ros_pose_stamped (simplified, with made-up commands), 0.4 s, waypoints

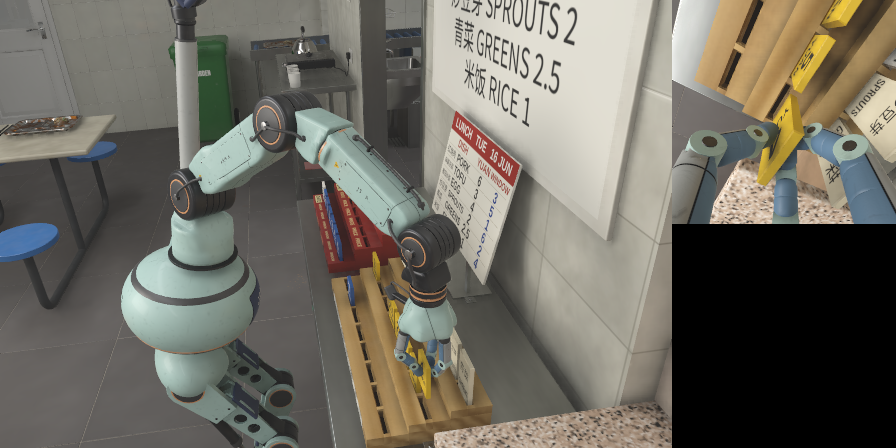R 375 -486 138, 0 0 -100, 100 0 0, 2, tips 0 -13 145, 6 5 144, -5 5 145. Base. Camera 170 -1198 815, 8 88 -46, 99 -12 -6
pose: {position: {x: 0.3755, y: -0.4855, z: 0.1379}, orientation: {x: 0.706, y: 0.709, z: 0.000, w: 0.002}}
gripper: {position: 0.0022}
thumb: {thumb_x: 0.0000, thumb_y: -0.0127, thumb_z: 0.1452}
index: {index_x: 0.0057, index_y: 0.0052, index_z: 0.1436}
middle: {middle_x: -0.0046, middle_y: 0.0050, middle_z: 0.1447}
base: {forward: 0.0000, left: 0.0000, turn_left: 0.000}

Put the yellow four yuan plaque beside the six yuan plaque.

pose: {position: {x: 0.3750, y: -0.4204, z: 0.2017}, orientation: {x: 0.707, y: 0.708, z: 0.003, w: 0.000}}
gripper: {position: 0.0248}
thumb: {thumb_x: 0.0000, thumb_y: 0.0132, thumb_z: 0.1280}
index: {index_x: -0.0201, index_y: -0.0118, index_z: 0.1197}
middle: {middle_x: 0.0215, middle_y: -0.0149, middle_z: 0.1197}
base: {forward: -0.0007, left: -0.0004, turn_left: 0.000}
